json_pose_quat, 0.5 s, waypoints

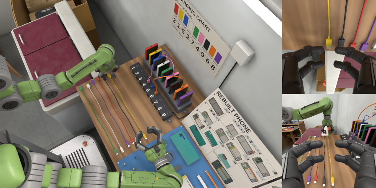R 497 -194 177, 6 99 -11, 100 -6 0, 24, tips 18 -20 131, 18 20 130, -18 20 131, -18 -20 130. L 505 248 42, -1 23 -97, -100 -1 1, 21, tips 18 19 130, 18 -18 130, -18 -18 131, -18 18 131. Base. Camera 366 -433 1172, 19 37 -91, 87 -49 -2
{"right": {"position": [0.497, -0.194, 0.177], "rotation": [0.458, -0.541, -0.512, -0.486], "gripper": 0.024, "thumb": [0.018, -0.020, 0.131], "index": [0.018, 0.020, 0.130], "middle": [-0.018, 0.020, 0.131], "ring": [-0.018, -0.020, 0.130]}, "left": {"position": [0.505, 0.248, 0.042], "rotation": [0.079, -0.705, 0.700, 0.083], "gripper": 0.021, "thumb": [0.018, 0.019, 0.130], "index": [0.018, -0.018, 0.130], "middle": [-0.018, -0.018, 0.131], "ring": [-0.018, 0.018, 0.131]}, "base": [0.000, 0.000, 0.000]}

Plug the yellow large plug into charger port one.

{"right": {"rotation": [0.460, -0.541, -0.509, -0.487], "index": [0.018, 0.021, 0.130], "middle": [-0.018, 0.019, 0.130], "ring": [-0.018, -0.019, 0.130]}, "left": {"position": [0.509, 0.263, 0.008], "rotation": [0.079, -0.705, 0.700, 0.082], "thumb": [0.018, 0.019, 0.131], "index": [0.018, -0.018, 0.131], "ring": [-0.018, 0.019, 0.131]}}
